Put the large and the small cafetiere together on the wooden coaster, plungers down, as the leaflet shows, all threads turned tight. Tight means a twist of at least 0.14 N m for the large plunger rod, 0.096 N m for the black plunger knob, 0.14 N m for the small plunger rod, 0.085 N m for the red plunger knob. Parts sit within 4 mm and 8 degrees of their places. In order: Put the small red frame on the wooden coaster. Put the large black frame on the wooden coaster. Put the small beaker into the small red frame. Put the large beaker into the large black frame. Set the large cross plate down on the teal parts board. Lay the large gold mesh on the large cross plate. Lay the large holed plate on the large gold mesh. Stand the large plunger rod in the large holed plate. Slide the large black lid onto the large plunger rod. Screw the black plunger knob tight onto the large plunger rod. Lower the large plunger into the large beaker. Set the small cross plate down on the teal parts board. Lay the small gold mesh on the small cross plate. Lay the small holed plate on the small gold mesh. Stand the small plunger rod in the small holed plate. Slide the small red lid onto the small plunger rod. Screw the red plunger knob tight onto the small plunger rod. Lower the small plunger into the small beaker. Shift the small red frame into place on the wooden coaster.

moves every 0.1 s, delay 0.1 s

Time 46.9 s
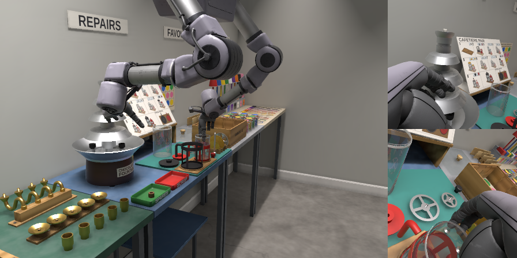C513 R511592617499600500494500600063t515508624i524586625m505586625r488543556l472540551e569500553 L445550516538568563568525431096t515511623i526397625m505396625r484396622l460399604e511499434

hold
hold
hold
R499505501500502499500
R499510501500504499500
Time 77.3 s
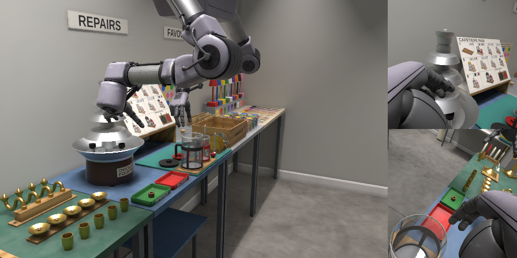C513 R489571601517598493460501408081t515499624i525595626m505595625r489540566l473537559e558502596 L445550516538568563568525431096t515511623i526397625m505396625r484396622l460399604e511499434

R493504511500507501500t500505500i500497500m500495500
R494506511500507501500t500504500i500496500m500495500
R494507511501508500500t500504500m500495500
R493508511501509500500t500504500i500496500m500495500
R493509511501508500500t500504500i500497500m500495500
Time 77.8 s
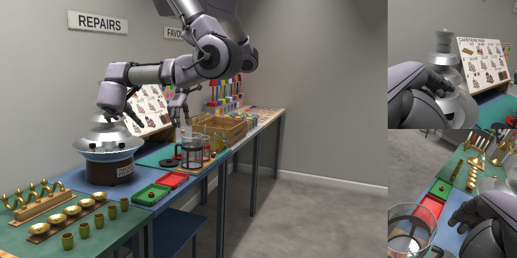C513 R486574607516598492448501415069t515505624i524590626m505588625r489540567l473537559e556501600 L445550516538568563568525431096t515511623i526397625m505396625r484396622l460399604e511499434

R495510512501508501500t500504500i500496500m500495500
R495511511501508501500t500504500i499493500m500495500
R495511512501508501500t500504500i499491500m500495500
R494511511501508502500t500504500i499492500m500495500
R495511511501508502500t500504500i500496500m500495500
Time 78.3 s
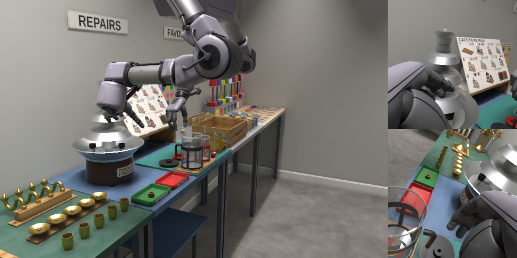C513 R482579614514599491435502424055t515511624i524582626m505580625r489540567l473537559e554502601 L445550516538568563568525431096t515511623i526397625m505396625r484396622l460399604e511499434

R496511510502508502500t500504500i500496500m500495500
R495511510502507502500t499505500i499494500m500495500
R495511509502506502500m500496500
R495510509502506503500t500505500i499494500m500496500
R496509509503506503500t500504500i500496500m500496500
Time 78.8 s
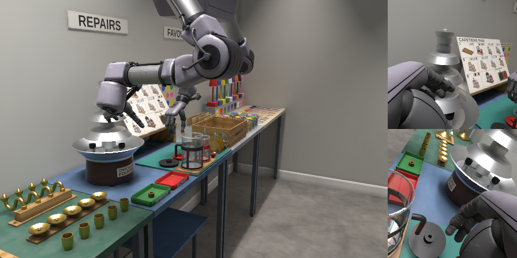C513 R480585619509599492425501433041t515517625i523573626m505573625r489540567l473537559e552503601 L445550516538568563568525431096t515511623i526397625m505396625r484396622l460399604e511499434

R497509509503506503500t500505500i500495500m500495500
R496509508503505503500t500505500i500496500m500496500
R496509508504505503500t500505500i500495500m500495500
R496508508504505503500t500505500i500496500m500496500
R497507507503504503500t500505500
